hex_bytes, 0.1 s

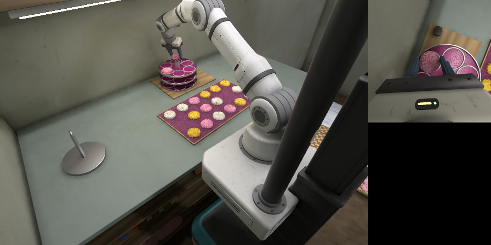R -67 523 1186, 18 91 38, 89 1 -45, 53. Base. Camera 1469, -3 67 74, 100 4 0

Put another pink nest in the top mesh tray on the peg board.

7E280382E800800800897800800800
